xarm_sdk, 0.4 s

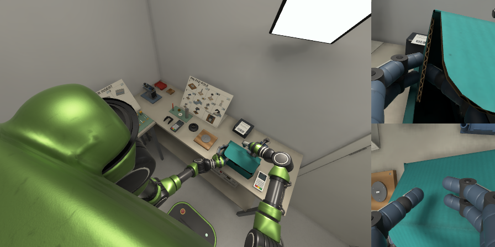R 622 -7 189, 39 31 -87, 0 -94 -34, 22, tips 0 -20 145, 12 19 147, -12 20 146. L 590 85 113, 100 -7 -2, -7 -99 10, 0, tips 0 -4 142, 12 -18 147, -12 -22 146. Base. Camera 92 48 928, 47 39 -79, 64 -77 0
right.set_servo_cartesian([621.6, -6.5, 188.8, -158.7, -21.3, -8.3])
right.set_gripper_position(149)
right.move_thumb(0.0, -19.8, 145.4)
right.move_index(11.5, 19.3, 146.6)
right.move_middle(-11.5, 19.6, 146.2)
left.set_servo_cartesian([589.5, 84.7, 113.0, 99.0, -84.3, 77.0])
left.set_gripper_position(0)
left.move_thumb(0.0, -4.3, 141.7)
left.move_index(11.5, -18.4, 147.2)
left.move_middle(-11.5, -21.9, 145.5)
base.move(0.0, 0.0, 0.0)

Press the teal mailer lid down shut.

right.set_servo_cartesian([614.1, -4.8, 179.2, -158.6, -20.3, -8.1])
right.set_gripper_position(152)
right.move_thumb(0.0, -19.7, 145.5)
right.move_index(11.5, 19.9, 146.6)
right.move_middle(-11.5, 19.5, 146.3)
left.set_servo_cartesian([589.4, 84.6, 112.6, 99.5, -84.3, 76.4])
left.move_thumb(0.0, -11.9, 137.5)
left.move_index(11.5, -7.0, 143.6)
left.move_middle(-11.5, -17.9, 144.5)
base.move(0.0, 0.1, 0.0)
